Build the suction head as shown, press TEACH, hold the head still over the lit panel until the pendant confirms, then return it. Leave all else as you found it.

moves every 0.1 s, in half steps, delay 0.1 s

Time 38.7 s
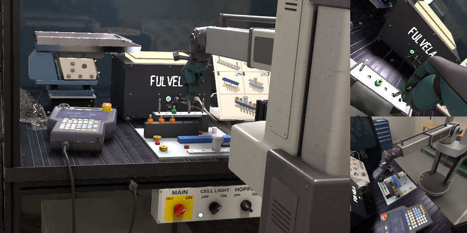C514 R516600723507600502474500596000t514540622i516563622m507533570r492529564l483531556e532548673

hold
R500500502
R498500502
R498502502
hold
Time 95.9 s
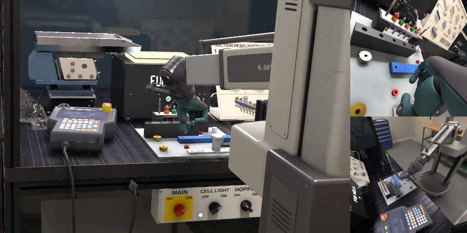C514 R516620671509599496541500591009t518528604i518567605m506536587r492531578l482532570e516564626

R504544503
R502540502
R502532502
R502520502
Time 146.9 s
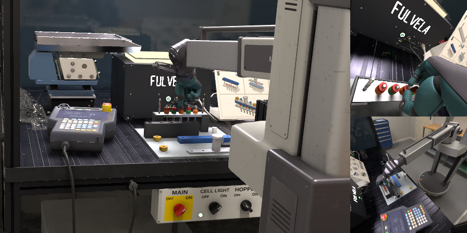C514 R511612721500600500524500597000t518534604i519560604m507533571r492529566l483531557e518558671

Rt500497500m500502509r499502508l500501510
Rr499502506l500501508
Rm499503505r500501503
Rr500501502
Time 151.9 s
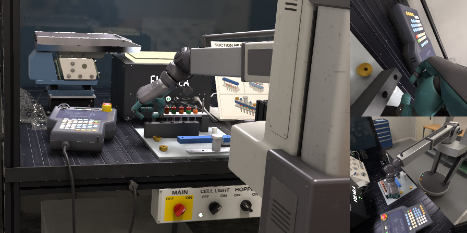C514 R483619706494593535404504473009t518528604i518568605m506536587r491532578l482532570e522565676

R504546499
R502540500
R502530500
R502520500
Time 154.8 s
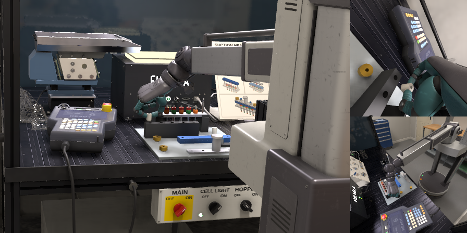C514 R484616705494593535404504473000t518535604i520560605m507532572r492529566l483531557e522564676

R528498442
R532520431
R533530427
R533532427
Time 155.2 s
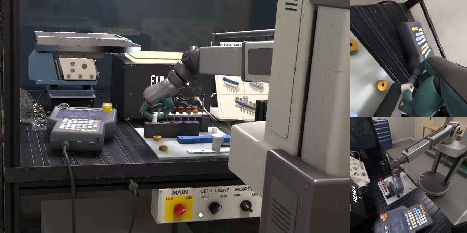C514 R490616692494593536404504473000t518535604i520560605m507532570r492529565l483531556e527562664

R531538433
R525542444
R517540467
R507532487
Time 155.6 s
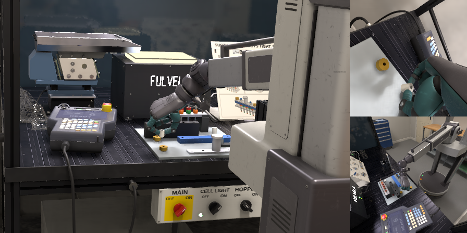C514 R496624678494593536404504473000t518535604i520560605m507532570r492529564l483531556e533568650

R502520498
hold
hold
hold
R502502502
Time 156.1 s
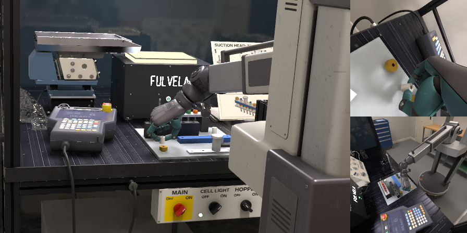C514 R496628677494593535404504473000t518535604i520560605m507532570r492529564l483531556e534572648

R502506502
R504508501
R504506501t500503498i500494497
Rt500501499i500498499r500500499
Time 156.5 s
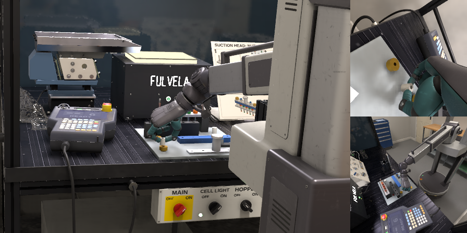C514 R496629677494593535404504473000t518535604i520560605m507532570r492529564l483531556e534573649

Rt500499500i500501500r499500500
Rr499500500
Rt500499500r500500499
Rt500498500i500501500r500500499
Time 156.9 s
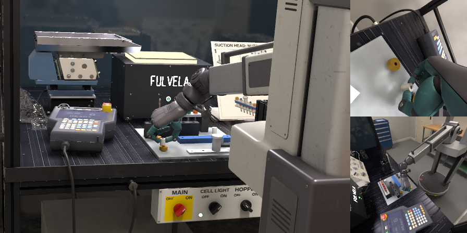C514 R496629677494593535404504473000t518534604i519562605m507532570r492528565l483531556e534573649

Rt500496501i500503500
Rt499492500i499507500m500501505r500500503l500499504
Rt500495500m500502510r500501506l499500505
Rt500498499i499503500m499503513l499501510
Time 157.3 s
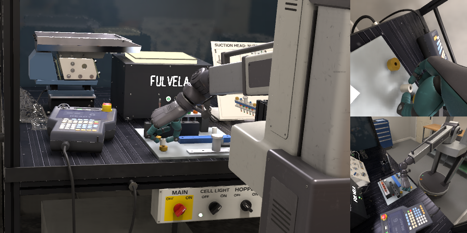C514 R496629677494593535404504473007t518528605i519566605m507533573r492528567l483531558e534573649

Rm499503510l500501506
Rm499502507r500501503
Ri499500500m500501503r500501503l500500505
Rm500501502r499501503
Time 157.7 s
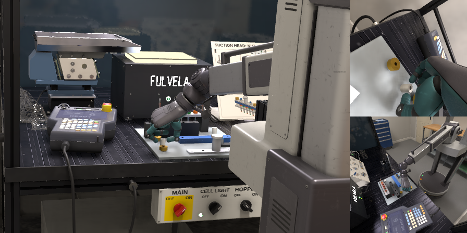C514 R496629677494593535404504473009t518527604i518568605m506536585r492530573l482531565e534573649

Rr499501503l500500504
R500496500r499501503l500501502
R500474500l500501502
R502452500m500500501r500500501
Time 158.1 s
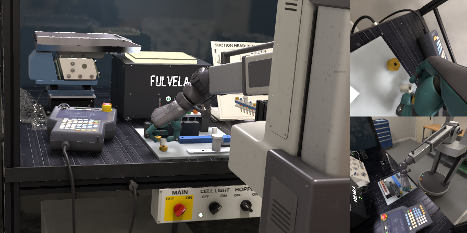C514 R496628677494593535404504473010t518527604i517568605m506536586r491531577l481532569e534573648

R502448502
R502458502
R502474502
hold
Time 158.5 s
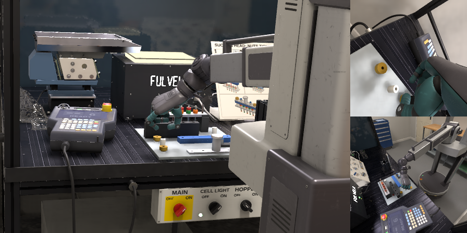C514 R496618677494593535404504473010t518527604i517568605m506536587r491531578l481532570e534565648

hold
hold
R500488500
R500478500
R502478500
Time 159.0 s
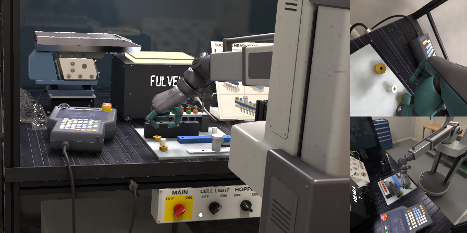C514 R496617677494593535404504473010t518527604i517568605m506536587r491531578l481532570e534563648

R502484502
R502490502
hold
R502500500
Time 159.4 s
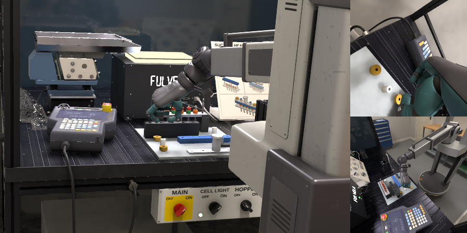C514 R496613677494593535404504473010t518527604i517568605m506536587r491531578l481532570e534560648

hold
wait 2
B504500500
B515500500
B526500500
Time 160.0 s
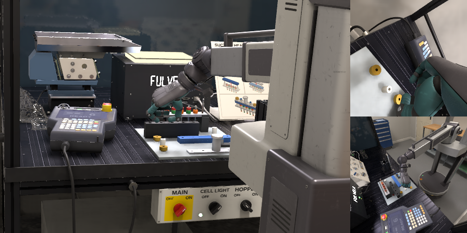C514 R496613677494593535404504473010t518527604i517568605m506536587r491531578l481532570e534560648

B529500501
B522500501
hold
hold
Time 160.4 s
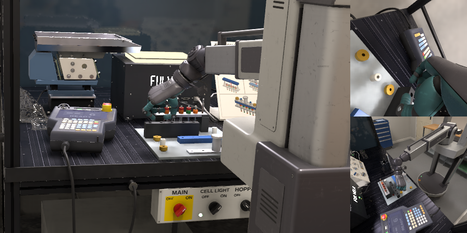C514 R493614688494593535404504473010t518527604i517568605m506536587r491531578l481532570e531560658

hold
hold
hold
Rt500500501i500500501
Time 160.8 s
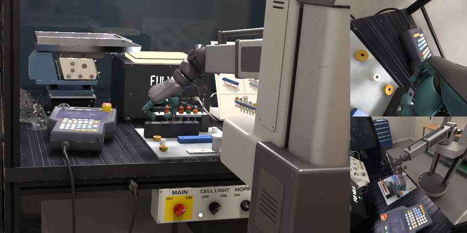C514 R493613688494593535404504473010t518527604i517568605m506536587r491531578l481532570e531560659

Rt500496506i498506508
Rt501485514i497519514
Rt500472516i498529512
Rt497468511i500527505
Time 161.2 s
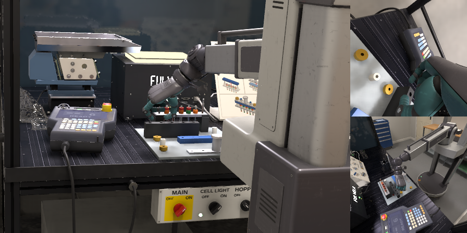C514 R493614688494593535404504473018t518523611i516576614m506536587r491531578l481532570e531560659

Rt497477504i501515500
Rt498488501i501507499
hold
Rt499499500
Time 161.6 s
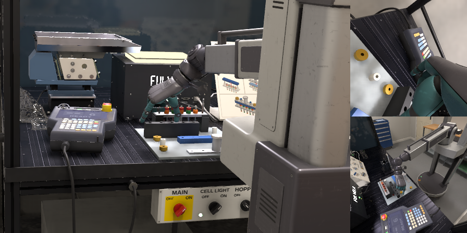C514 R493614688494593535404504473062t516491622i515602619m506536587r491531578l481532570e531560659

R499500506498500500500t499504500i500498501
R495500515492498498500t500505500i500496501
R490498531486496497500t500505500i500496501
R485498544480494496500t500504500i500497501
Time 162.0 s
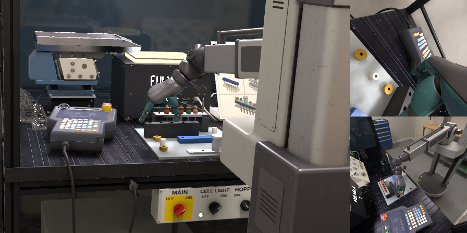C514 R492614689494594533404504472060t515493622i516601619m506536587r491531578l481532570e530560661

R480498551476492495500t500504500i500499500
R479498553476492495500t500504500
R483498546478492498500i500499500
R488500532484496499500i500501500
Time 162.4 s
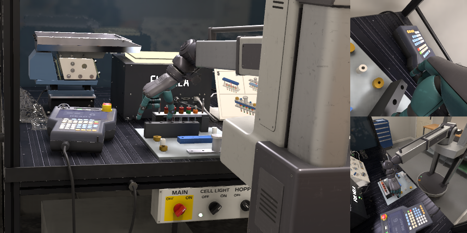C514 R488613698496598518406502467054t515498622i516598620m506536587r491531578l481532570e525559679

R492500519490498498500
hold
Ri500498501
hold
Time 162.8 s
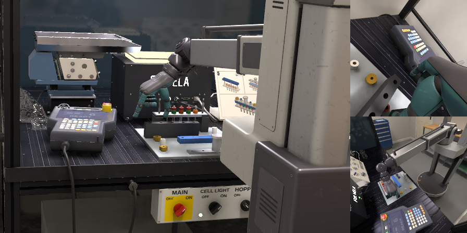C514 R486614703497599509406500465053t515500622i516599620m506536587r491531578l481532570e522559688

R502500502i500497501
Rt500502500
R502504502t499500500i499500500
R502514500i500499500
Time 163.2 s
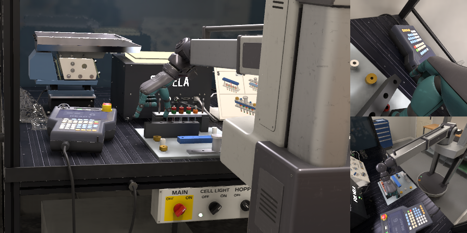C514 R486614703497599510406500465051t515500622i516596621m506536587r491531578l481532570e522560688

R502528500t500505500i500494501m500500499r500500499l501500500
R502542498t501500500i500498501m500501500r501500500l501500501
R500546500t501503500m500500499r500500499l501500500
R500542500t500497500i500503500m500500501r499500500l500501501
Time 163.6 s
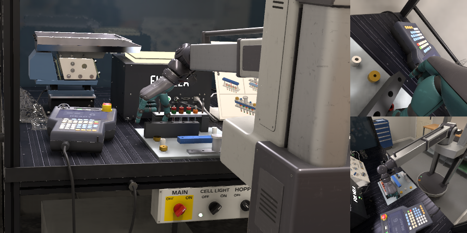C514 R487619703497599510406500465047t515503622i516593621m506536586r491531578l482532570e522564688

R502534500i500501500r499500500
R502522500
R502512500t500499500
R502506500l501500500
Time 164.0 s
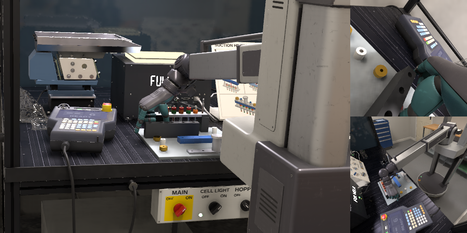C514 R486627702497599510406500465050t515500622i515595621m506536587r491532578l481532571e522571688

hold
hold
R496500499500500502500t500501500i500499500
R492498498t500506500i500494501m500499498r501499498l501500499
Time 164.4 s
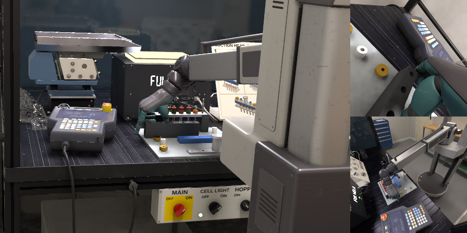C514 R486627702497599510406500465051t515500622i515595621m506536587r491532578l481532570e522572688

R488498498t500511501i500490502m500498496r501499496l502499496
R488500500t500508500i500493501m500498496
R488500500t500502499i500499500m500501501r500500501l500501502
R488500500t500498499i500503499l500501502
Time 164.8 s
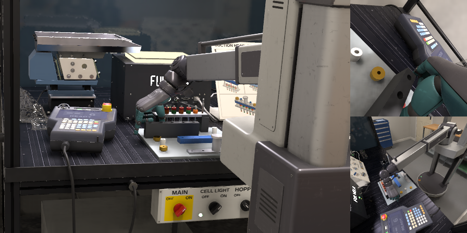C514 R484627702496599510406500465037t515508622i516586623m506534584r492531575l483531567e520572688

R485500501t500497500l500501502
R485500501t500499500i499500500l500500502
R485500501t500502500i500497500
R486500499t500508500i500492501m500499498r500500497l501500499
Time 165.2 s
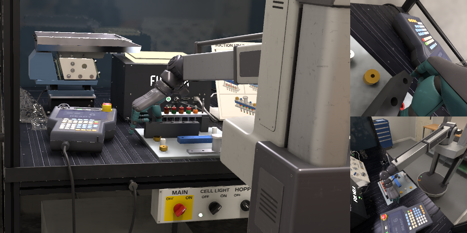C514 R481627702496599510406500465042t515505622i515589622m506536586r492531578l482532570e517572688

R486500499t500513500i501487501m500498496r500499496l502499496
R488500500t500503500i499500500m500500501r499500500l500500501
R488500500t500501500i500504500r500500502
R490500500t499495500
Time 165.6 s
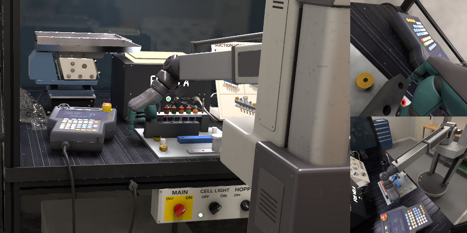C514 R478627702496599510406500465032t516512622i515581623m506535585r491531577l482531569e514572688

R494500501t499498500i500501500
R498500502t499500500i499500500
Rt499502500
hold
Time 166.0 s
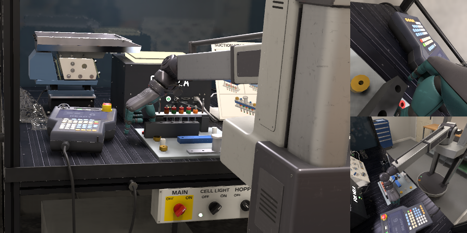C514 R476627702496599510406500465037t515508622i515584623m506536587r492531579l482532571e513572688

hold
R504484501t500502500
R506462501
R506432503t500501500
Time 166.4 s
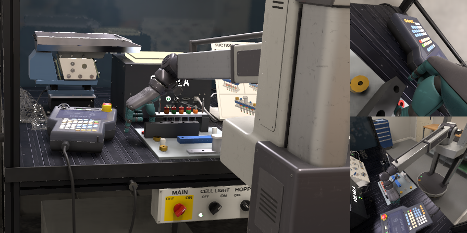C514 R476625702496599510406500465035t515510622i515584623m506536587r492531579l482532571e513571688

R504412503t500499500
R502422500500498500500
R502446500
R502472500
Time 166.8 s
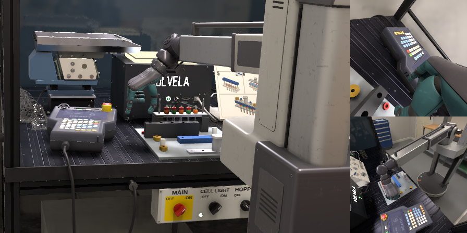C514 R477609702496599510407500464035t515510622i515584623m506536587r492531579l482532571e513557688

hold
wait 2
Ri500502500
Rt500495500i500506499
Rt500489501i500512498
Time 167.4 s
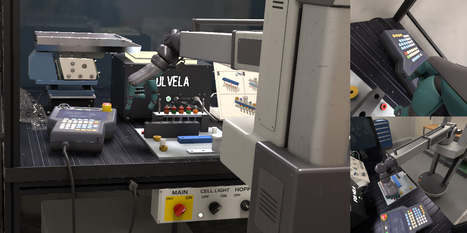C514 R477607702496599510407500464035t515510622i515585623m506536587r492531579l482532571e513554688

Rt501484500i501516496
hold
Rt500490499i501508498
Ri500503499
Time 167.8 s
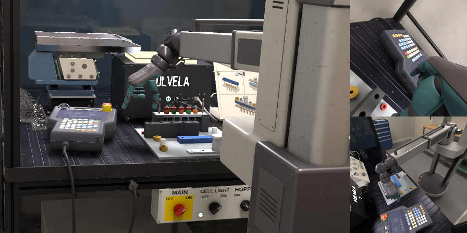C514 R477607702496599510407500464058t515495622i515600620m506536587r492531579l482532571e513554688

hold
hold
R503506505502508500500t500504500i500497501
R507514507504516501500t500508500i500494502
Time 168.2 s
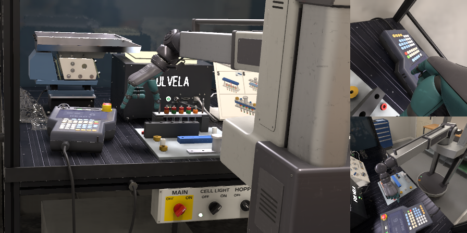C514 R477607702496599510406500465065t515490622i516603619m506536587r492531579l482532571e513554688

R511522508506522501500t500511500i500491502
R512526511506528501500t500511500i499490503
R512528511508532502500t500510495i499491498
R512530512508532502500t500511488i500491494
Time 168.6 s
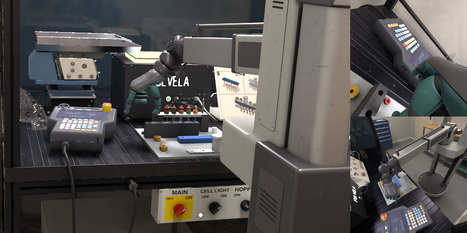C514 R479612704498599514402500482047t515502622i515593621m506536587r492531579l482532571e516558684

R512530511508530502500t500509487i500491488
R510526510508528502500t501509490i501491486
R509518508506520501500t501509494i501490490
R507512505504514501500t502510495i502490495
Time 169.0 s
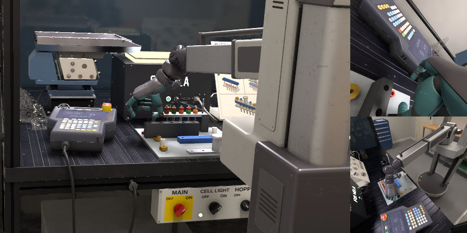C514 R481618706500598520400500503028t516515608i515580608m506536587r492531579l482532571e518563678

Rt502510496i502490498
R502502500t501507498i501494499
Ri500495499
Rt500502500i500497500
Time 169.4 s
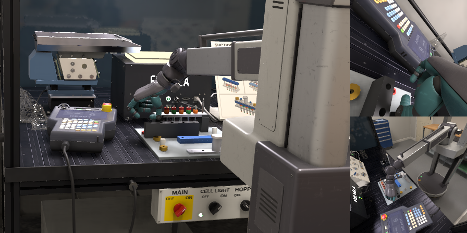C514 R481619707501598521400499507012t517526604i517570605m506536587r492531579l482532571e519565676

hold
Rt500498500i500499500
Rt500501499i501496499m500500498r500500498l501500499
Rt500501500i500499500m500501500r500500499l500501500
Rt500502499i500498499m500500499
Rt500501500i499502500m500500501
Ri500501500
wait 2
R502520500
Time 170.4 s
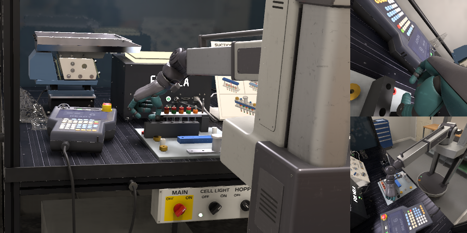C514 R481619707501598521400499507008t517529604i518567605m506536587r492531578l481533570e519565676

R502538500500500498500
R502544502
R500540502
R502532500
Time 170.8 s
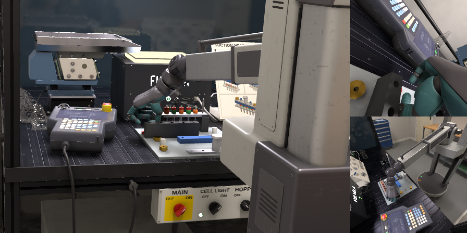C514 R481626707502598521400500507008t517529604i518567605m506536587r492531578l481533570e519570676

R502520500
hold
hold
Rt500501500i500499500
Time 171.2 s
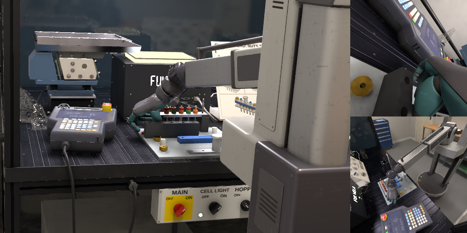C514 R482631707502598521400500507008t517529604i518567605m506536587r492531578l481533570e518574676

Rt500505500i500496500
Ri500496500
Ri500495499
Rt500502500i501495499
Ri501495499
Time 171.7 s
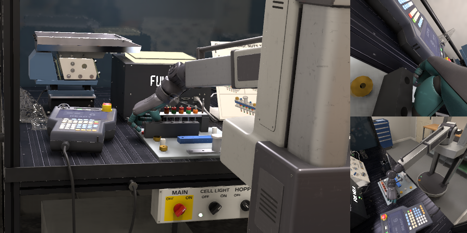C514 R482630707502598521400500507001t517533604i518563605m506536587r492531578l481533570e518574676

Rt500502500i501495499
Rt500503500i500496499
Rt500503500i500496499
Rt500501499i500499499l501500500
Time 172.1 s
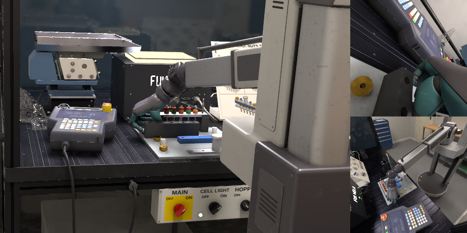C514 R482630707502598521400500507000t517535604i519557604m506536587r492531578l481533570e518574676

R500502502t501503498i501497498m500499497r500499497l501499498
Rt501505496i501494496m500498496r500499496l502499496
Rm500498496r500499496
Ri501494497m500498496r500499496l502500496
